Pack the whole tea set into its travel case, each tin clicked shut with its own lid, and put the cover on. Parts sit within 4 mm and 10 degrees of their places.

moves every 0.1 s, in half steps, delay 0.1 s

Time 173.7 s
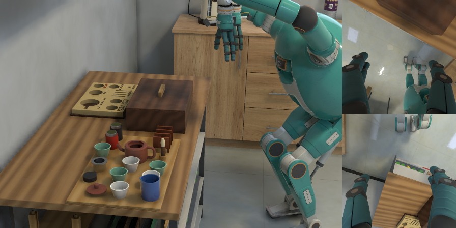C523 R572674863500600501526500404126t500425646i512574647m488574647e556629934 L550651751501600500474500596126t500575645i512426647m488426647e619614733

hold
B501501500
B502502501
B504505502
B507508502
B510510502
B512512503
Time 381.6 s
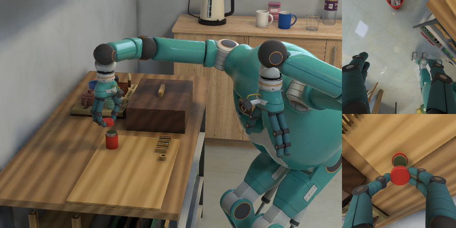C523 R447693686500600500433500426034t500476645i512526646m488526646e476647753 L564658576501600500453500588126t500575645i512426647m488426647e629632589

hold
hold
R505502495
R512504488
R517508483
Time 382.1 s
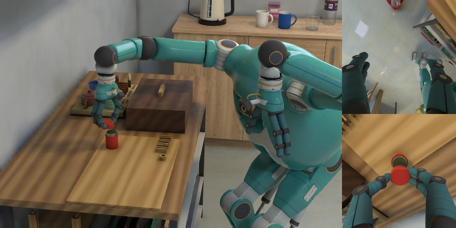C523 R448694685500600500433500426034t500476645i512526646m488526646e475648754 L564658576501600500453500588126t500575645i512426647m488426647e629632589

R517510483
R512510488
R507508493
hold
R500502500
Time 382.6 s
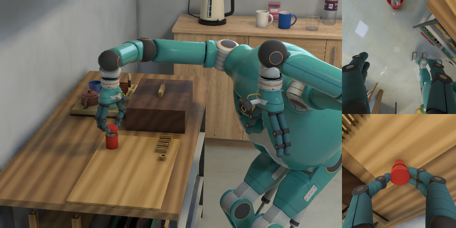C523 R451696682500600500433500426034t500476645i512526646m488526646e476649751 L564658576501600500453500588126t500575645i512426647m488426647e629632589

hold
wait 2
R500504502
R500506502
R500508500t500535483m500469488
R500508500
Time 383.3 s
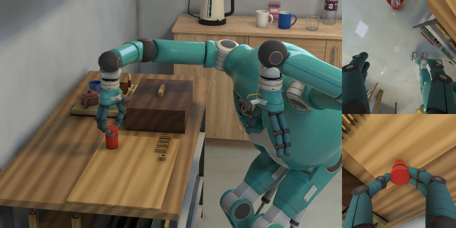C523 R451697682500600500433500426034t500475645i512526646m488526646e476649752 L564658576501600500453500588126t500575645i512426647m488426647e629632589

R500510500
R500508500
R500508500
R500508500
R500506500
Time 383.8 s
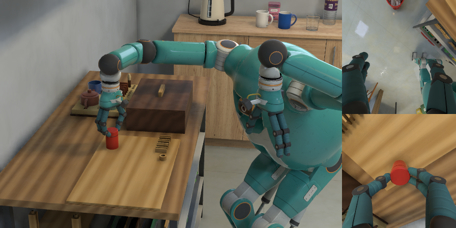C523 R451700682500600500433500426034t500475645i512526646m488526646e475651752 L564658576501600500453500588126t500575645i512426647m488426647e629632589

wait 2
R500508500
R500514500
R500518500
R498522500
R500526500
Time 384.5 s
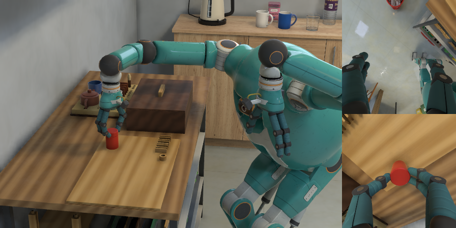C523 R451701682499600499433499426034t500475645i512526646m488526646e475651752 L564658576501600500453500588126t500575645i512426647m488426647e629632589

R500530500
R500534500t500536482i500471489m500471489
R498536500
R498534502
hold
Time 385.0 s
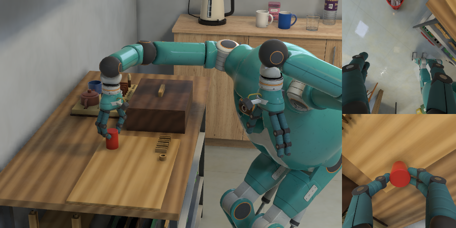C523 R451702682499600499433499426033t500475645i512526646m488526646e475652752 L565658576500600500453500588126t500575645i512426647m488426647e629632589

hold
R498500500
R499470504500500500500e500480502
R496440515e500462512
R495422531
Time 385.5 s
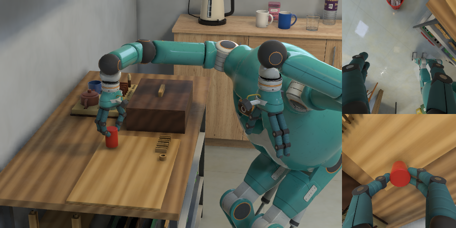C523 R451698682499600499433499426034t500475645i512526646m488526646e475651753 L564658576501600500453500588126t500575645i512426647m488426647e629633589

R490420559
R482426586
R477446605
R478462613
R477474617e512488593
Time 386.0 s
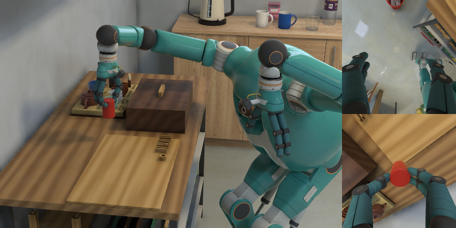C523 R447680704499600498433498426034t500475645i512526646m488526646e476642768 L564658576501600500453500588126t500575645i512426647m488426647e629634589

R475484620e517488592
R476492622e521494588
R476498622e526500585
R475496620e529496576
R476498622
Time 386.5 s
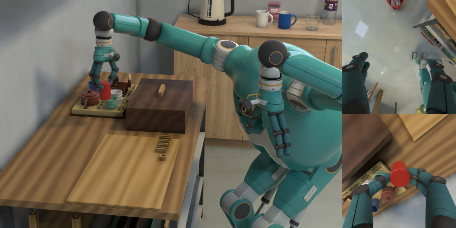C523 R440676737499600498433498426034t500475645i512526646m488526646e481640793 L564658576501600500453500588126t500575645i512426647m488426647e629633589

R478500621
R476500622
R475500620
R476500622
R477500619
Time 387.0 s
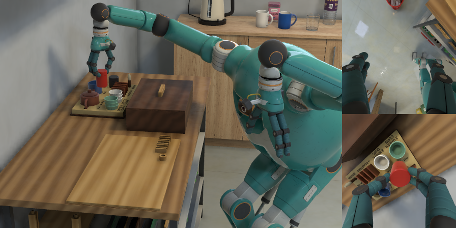C523 R433676770499600498433498426034t500475645i512526646m488526646e490640811 L564658576501600500453500588126t500575645i512426647m488426647e629633589

R478500621502500500500
R476502622
R476504622
R477510619
R478518613
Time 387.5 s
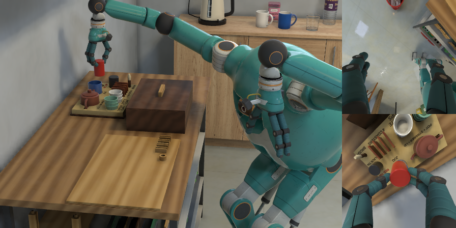C523 R426677804500600498433498426034t500475645i512526646m488526646e496640818 L564658576501600500453500588126t500575645i512426647m488426647e629633589

R482536596
R484554576
R491562542e501510506
R496560513e508506511
R500544500e506502509
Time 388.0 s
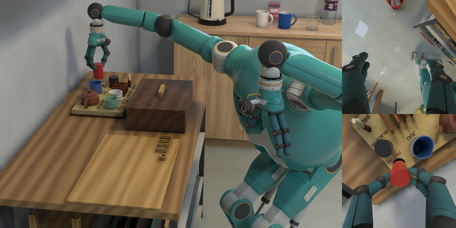C523 R422691824500600499433499426034t500475645i512526646m488526646e496643819 L564658576501600500453500588126t500575645i512426647m488426647e629633589

R500528500
R500512500
hold
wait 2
R498502500
R498504500
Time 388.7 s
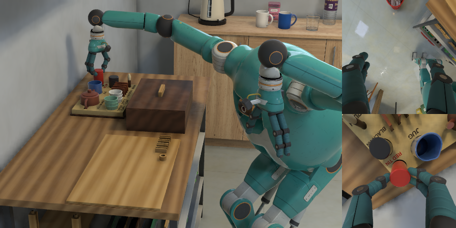C523 R422695824499600499433499426034t500475645i512526646m488526646e497643820 L564658576501600500453500588126t500575645i512426647m488426647e629633589

R498506498
R500506498
R500508500
R500508502
R500510500
